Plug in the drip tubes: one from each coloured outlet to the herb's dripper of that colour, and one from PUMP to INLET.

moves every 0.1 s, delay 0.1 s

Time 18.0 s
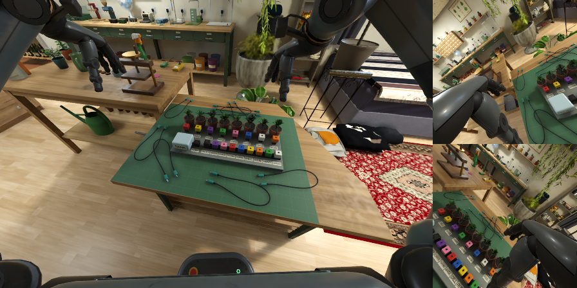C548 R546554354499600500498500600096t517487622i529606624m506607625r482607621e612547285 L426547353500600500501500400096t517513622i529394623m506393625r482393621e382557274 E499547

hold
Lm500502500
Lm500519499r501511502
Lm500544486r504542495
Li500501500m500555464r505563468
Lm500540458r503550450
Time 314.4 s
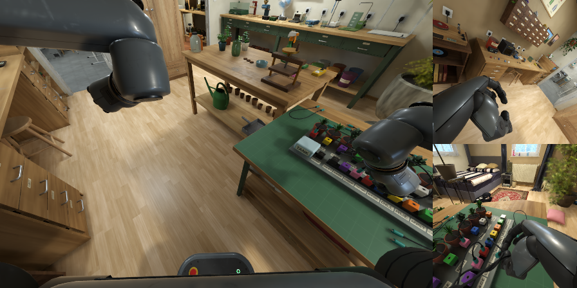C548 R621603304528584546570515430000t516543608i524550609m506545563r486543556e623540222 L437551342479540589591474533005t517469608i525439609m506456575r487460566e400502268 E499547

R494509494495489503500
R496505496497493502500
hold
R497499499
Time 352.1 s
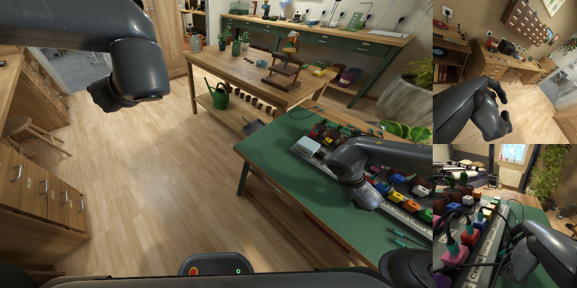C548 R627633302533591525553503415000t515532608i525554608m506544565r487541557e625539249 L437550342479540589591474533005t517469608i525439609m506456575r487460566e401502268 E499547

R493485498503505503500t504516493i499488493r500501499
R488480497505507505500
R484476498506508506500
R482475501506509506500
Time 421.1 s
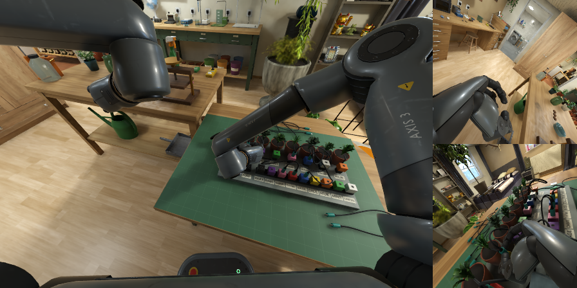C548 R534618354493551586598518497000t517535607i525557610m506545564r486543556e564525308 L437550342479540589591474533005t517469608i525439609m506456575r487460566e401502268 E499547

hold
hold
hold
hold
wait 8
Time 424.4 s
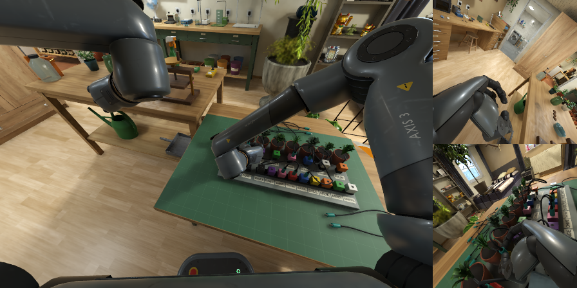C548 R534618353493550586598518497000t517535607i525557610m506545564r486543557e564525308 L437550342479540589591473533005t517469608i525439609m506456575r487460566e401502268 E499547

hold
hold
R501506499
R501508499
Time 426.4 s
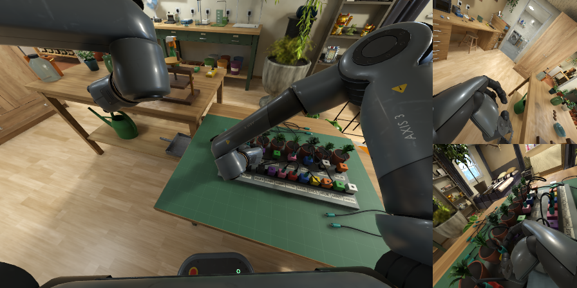C548 R534620353493551586598518497000t517535607i525556610m506545563r486543556e564526308 L437550342479540589591473533005t517469608i525439609m506456575r487460566e401502268 E499547

hold
Rt503516492i499484489
Rt502510495i499491493m500499503r500499503
Rt501500499i500501497m500500506r500500506
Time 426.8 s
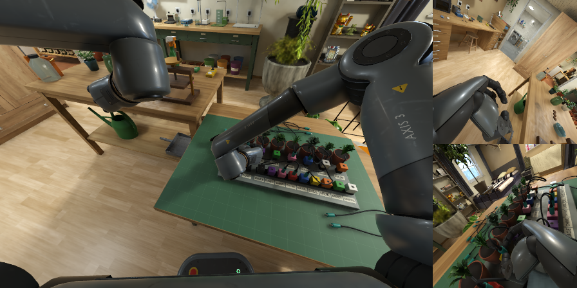C548 R534620353493551586598518497000t516535607i525556610m506545563r486543556e564526308 L437550342479540589591473533005t517469608i525439609m506456575r487460566e401502268 E499547

Rt501494501i501506499m500498508r500498509
Rt501493501i501507500m500499508
Rt500494501m500500506r500499504
Rt500498500i500502500r500500502
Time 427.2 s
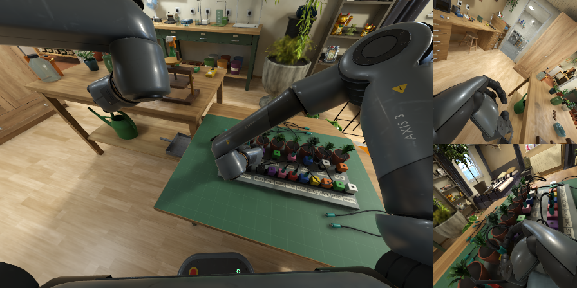C548 R534620353493551586598518497006t518530607i525563609m506543573r487540565e564526308 L437550342479540589591474533005t517469608i525439609m506456575r487460566e400502268 E499547

hold
hold
hold
R500499500
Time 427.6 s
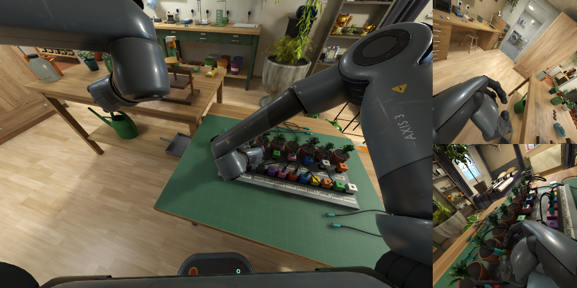C548 R534620353493551586598518497008t518529607i525564609m506544575r487540567e564526308 L437550342479540589591474533005t517469608i525439609m506456575r487460566e400502268 E499547

hold
R500499500
R500499500
R500499500
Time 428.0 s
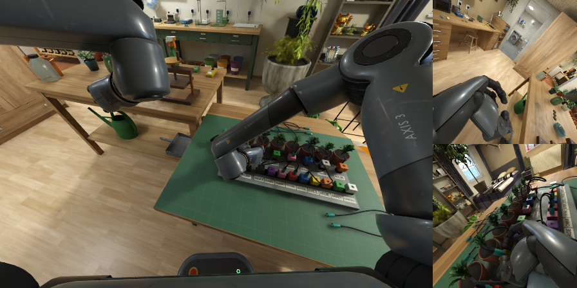C548 R534620353493551586598518497008t518529607i525564609m506544575r487540567e564526308 L437550342479540589591474533005t517469608i525439609m506456575r487460566e400502268 E499547

hold
hold
hold
R499498502495501500500
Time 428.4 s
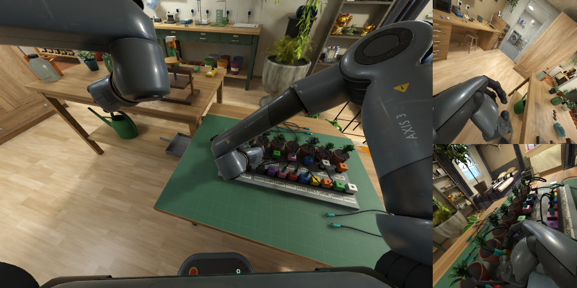C548 R534619353493551586598518497008t518529607i525564609m506544575r487540567e564526308 L437550342479540589591474533005t517469608i525439609m506456575r487460566e400502268 E499547

R499497504489502500500
R499496505487502499500
R499496506487502499500
R498497506487502500500
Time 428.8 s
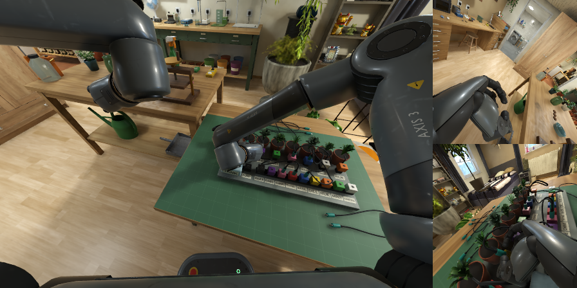C548 R534619355496563577598517492008t518529607i525564609m506544575r487540567e568523307 L437550342479540589591474533005t517469608i525439609m506456575r487460566e400502268 E499547

R499497505489502500500
R499498503493501500500
hold
hold
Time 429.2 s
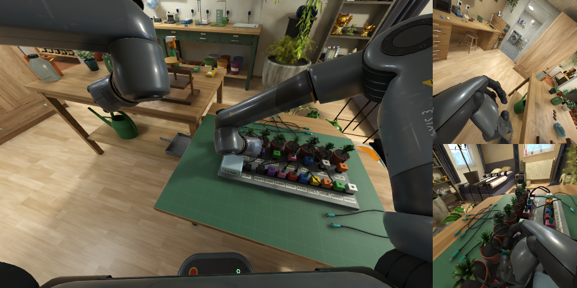C548 R534618356497573568598515488008t518529607i525564609m506544575r487540567e569523306 L437551342479540589591474533005t517469608i525439609m506456575r487460566e400502268 E499547

hold
hold
Rt500503500i500497500
Rt500505500i500495500
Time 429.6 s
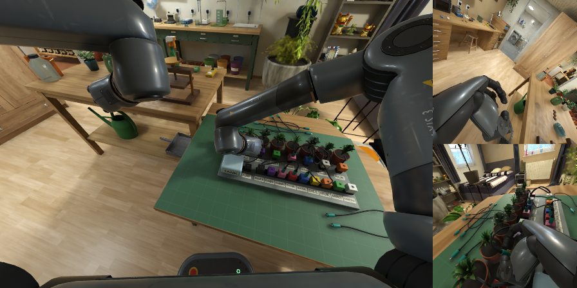C548 R534618356497573568598515488007t518530607i525563609m506544575r487540567e569523306 L437551342479540589591474533005t517469608i525439609m506456575r487460566e400502268 E499547

hold
Ri500495500
Rt500502500i500495500
Rt500502500i500495500
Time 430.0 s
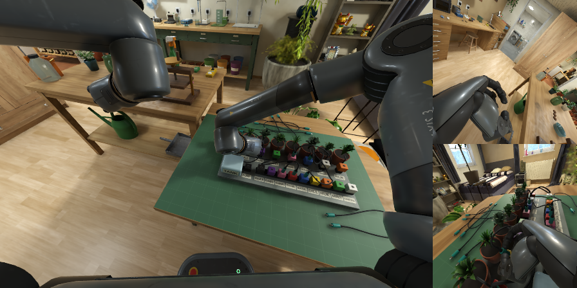C548 R534618356497573568598515488000t517534608i525557609m506544575r487540567e569523306 L437551342479540589591474533005t517469608i525439609m506456575r487460566e401502268 E499547

Rt501504498i500494497m500500499r500500499
Rt502512494i499488492m500500497r500500497
Rt503517491i499483489
Ri499484489m500500497r500500497
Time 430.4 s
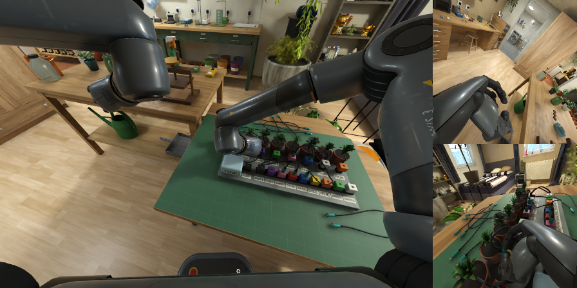C548 R534618356497573568598515488000t517535607i525556610m506544573r487540564e569523306 L437551342479540589591474533005t517469608i525439609m506456575r487460566e401502268 E499547

Ri499484489m500500497r500500497
Rt504516492i499484489m500500497r500500497
Rm500500497r500500497
hold
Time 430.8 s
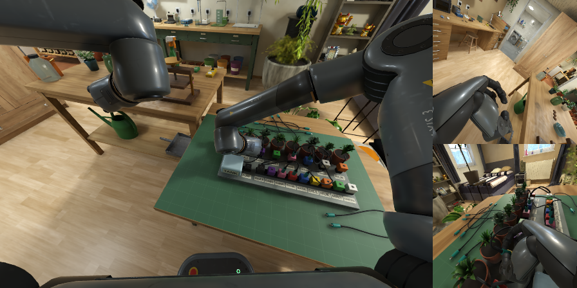C548 R534618356497573568598515488000t515536607i525556610m506544568r487541560e569523306 L437551342479540589591474533005t517469608i525439609m506456575r487460566e400502268 E499547

Rm500500497r500501497
hold
Rm500500497r500501498
hold
Rt505516492m500501498r500501499
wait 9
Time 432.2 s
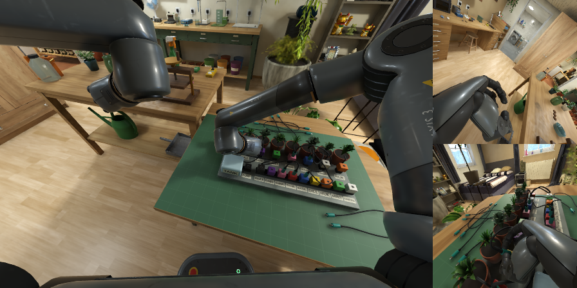C548 R534618356497573568598515488000t515536607i525556610m506545564r486543557e569523306 L437551342479540589591474533005t517469608i525439609m506456575r487460566e400502268 E499547

hold
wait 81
R501499499506500501500
R501499499512500502500
R501499499514500502500
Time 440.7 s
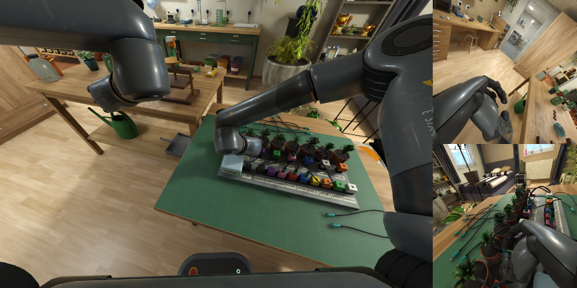C548 R534618356496569572598517488000t515536607i525556610m506545564r486543557e569523306 L437551342479540589591474533005t517469608i525439609m506456575r487460566e400502268 E499547

R500499499514500502500
R500499499515500502500
R501499499515500502500
R501499499514500502500e488503503
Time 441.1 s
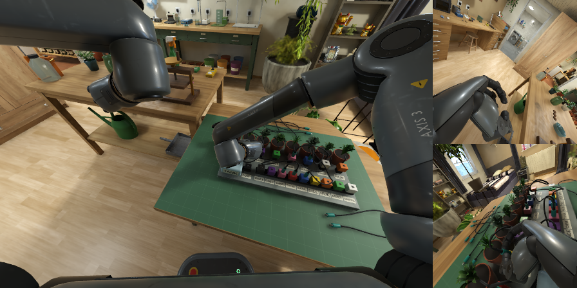C548 R534617356494551586597522493000t515536607i525556610m506545564r486543557e565525307 L437551342479540589591474533005t517469608i525439609m506456575r487460566e401502268 E499547

R500499500513500502500
R500499500508500501500
R500500499503500501500
hold
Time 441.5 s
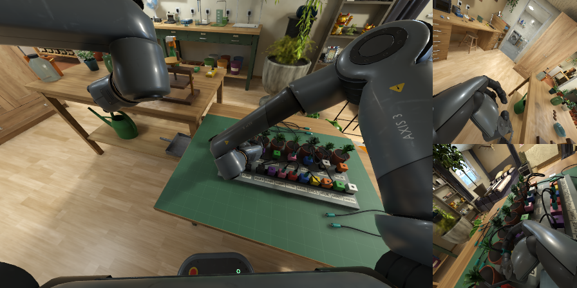C548 R534616356493538592597525497000t515536607i525556610m506545564r486543557e562526308 L437550342479540589591473533005t517469608i525439609m506456575r487460566e401502268 E499547

R500500500
hold
hold
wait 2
R500494495497501499500
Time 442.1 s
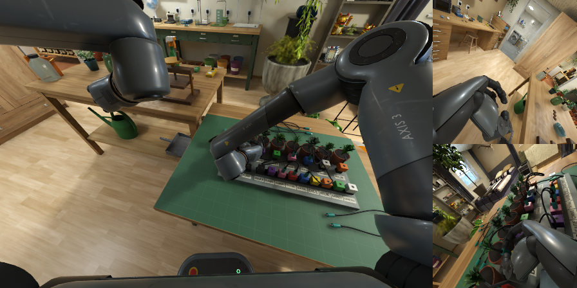C548 R534616356493537592597526497000t515536607i525556610m506545564r486543557e562526308 L437550342479540589591474533005t517469608i525439609m506456575r487460566e400502268 E499547

R499489488494502499500
R498488479489504499500
R498491473485505499500
R497494470483505500500
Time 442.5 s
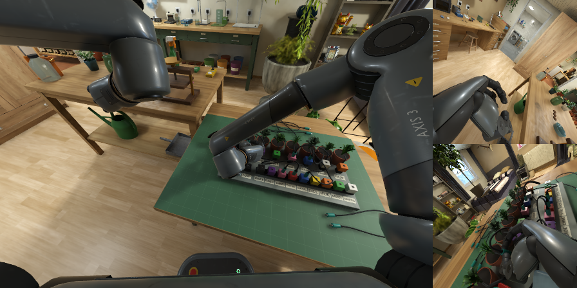C548 R534613351497546589597524491000t515536607i525556610m506545564r486543557e565522307 L437550342479540589591473533005t517469608i525439609m506456575r487460566e401502268 E499547

R497497469482506500500
R497499470482506500500
R497500470483506500500
R497502469483506501500
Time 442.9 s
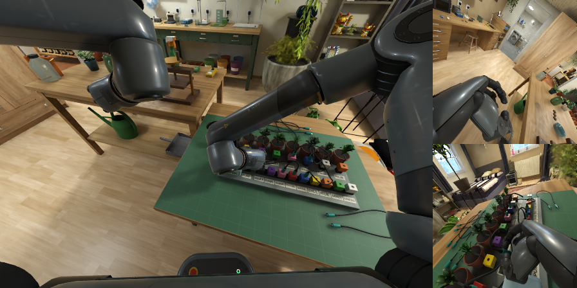C548 R532612336504570572595519476000t515536607i525556610m506545564r486543557e569520305 L437550342479540589591474533005t517469608i525439609m506456575r487460566e400502268 E499547

R497504469482506501500
R497506470482506502500
R497508470483506502500
R498515470483506502500
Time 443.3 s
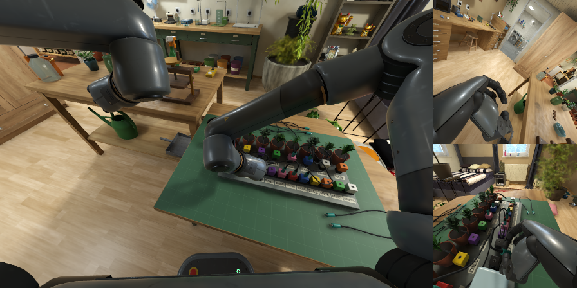C548 R531614321508586551592514463000t515536607i525556610m506545564r486543557e572523305 L437550342479540589591474533005t517469608i525439609m506456575r487460566e401502268 E499547

R497521470483506503500
R497523471483506504500e503518506
R497524470483506504500
R497525470483505504500
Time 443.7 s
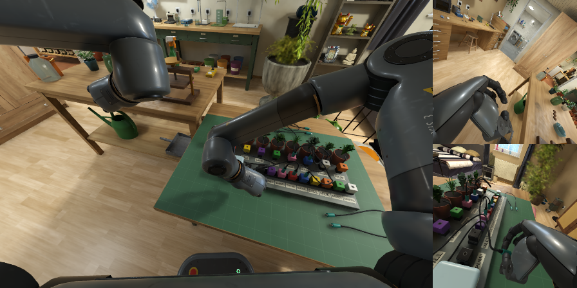C548 R530624307507596527587507452000t515536607i525556610m506545564r486543557e573531308 L437551342479540589591473533005t517469608i525439609m506456575r487460566e400502268 E499547

R498525471483505504500
R498522475486505504500
R499518481490504504500
R499511490494502502500
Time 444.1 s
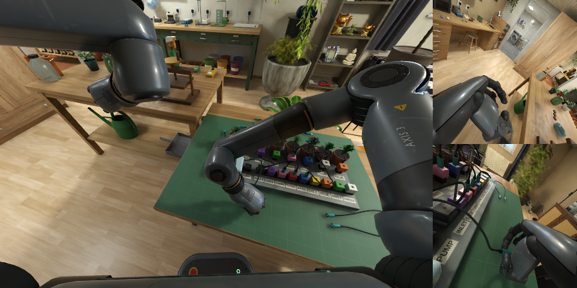C548 R528634295502600504583500445000t515536607i525556610m506545564r486543557e575541309 L437551342479540589591474533005t517469608i525439609m506456575r487460566e400502268 E499547

R500503497
hold
hold
hold
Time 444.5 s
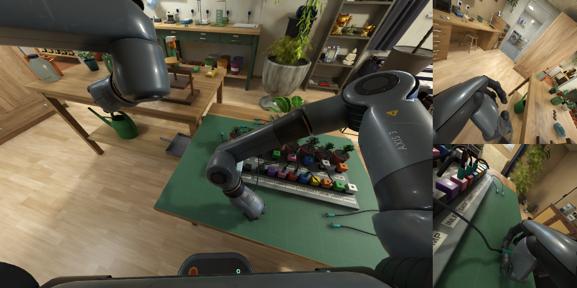C548 R528636293501600501583499444000t515536607i525556610m506545564r486543557e576542310 L437551342479540589591473533005t517469608i525439609m506456575r487460566e401502268 E499547

R500500500t503511495i499488493
Rt501503499i500497499
Rt500499500i500501500
Rt500498500i500501500
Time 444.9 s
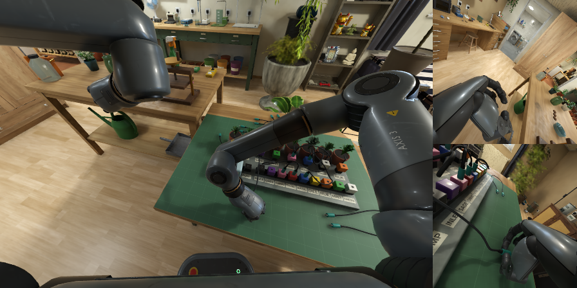C548 R528636293501600501583499444000t515535608i525556610m506545564r486543557e576542310 L437551342479540589591474533005t517469608i525439609m506456575r487460566e401502268 E499547

Rt500498499i500502499
Rt500497500i500503500
Rt501493500i501508499m500499503r500499502
Rt502488500i501512499m500500506r500499505
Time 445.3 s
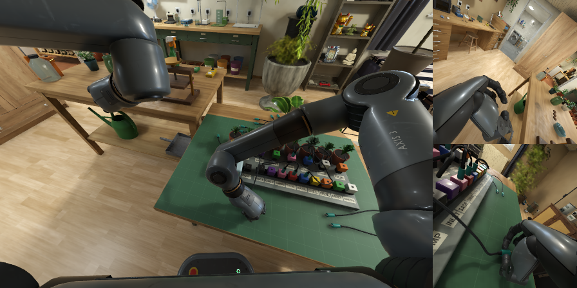C548 R528636293501600501583499444003t515532607i525559610m506545564r486542557e576542310 L437551342479540589591474533005t517469608i525439609m506456575r487460566e401502268 E499547

Rt502487501i501515499m500500506r500499505
Rt501487502i501512500m500500506r500499506
Rt501493500m500499505r500499505
hold
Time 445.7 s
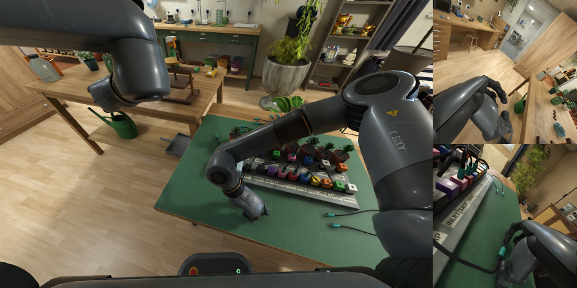C548 R528636293501600501583499444026t517517609i527575609m506544572r487541564e576542310 L437551342479540589591474533005t517469608i525439609m506456575r487460566e401502268 E499547

Rt500500499m500500502r500500502
hold
hold
hold
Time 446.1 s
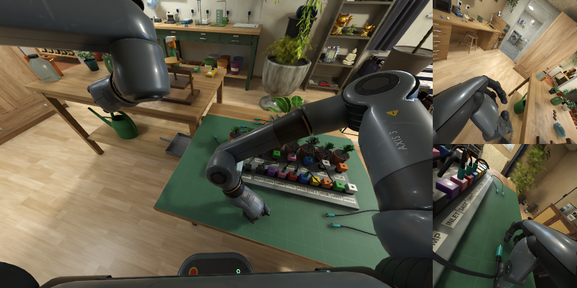C548 R528636293501600501583499444028t517516607i527577609m506544574r487540566e576542310 L437551342479540589591474533005t517469608i525439609m506456575r487460566e401502268 E499547

hold
hold
hold
hold
